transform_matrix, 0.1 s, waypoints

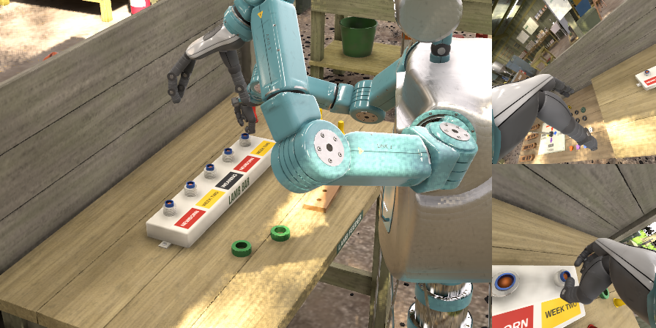R 533 -490 90, 0 0 -100, 53 -85 0, 16, tips 17 25 106, 17 69 107, 7 43 71. L 458 250 530, 0 0 -100, -100 0 0, 96, tips 15 12 123, 21 -106 124, 4 -106 125. Base. Camera 180 1476 1087, 15 -86 -48, -99 -16 -2
right matrix: 0.849 0.529 0.000 0.533 0.529 -0.849 0.000 -0.490 0.000 0.000 -1.000 0.090; gripper: 0.016; thumb: 0.017 0.025 0.106; index: 0.017 0.069 0.107; middle: 0.007 0.043 0.071
left matrix: 0.000 -1.000 0.001 0.458 -1.000 0.000 -0.003 0.250 0.003 -0.001 -1.000 0.530; gripper: 0.096; thumb: 0.015 0.012 0.123; index: 0.021 -0.106 0.124; middle: 0.004 -0.106 0.125
base: 0.000 0.000 0.000

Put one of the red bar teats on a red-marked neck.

right matrix: 0.852 0.524 0.002 0.533 0.524 -0.852 -0.006 -0.490 -0.002 0.006 -1.000 0.092; gripper: 0.018; thumb: 0.018 0.022 0.111; index: 0.017 0.073 0.114; middle: 0.006 0.044 0.080
left matrix: 0.000 -1.000 0.001 0.458 -1.000 0.000 -0.001 0.250 0.001 -0.001 -1.000 0.530
